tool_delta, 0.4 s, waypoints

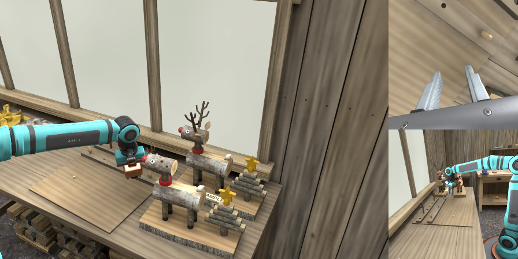R -236 834 1057, 3 100 8, 96 -6 28, 37. Base. Camera 930, 1 50 86, 100 -1 0

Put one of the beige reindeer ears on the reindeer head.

R510514508477537543500 B500500500
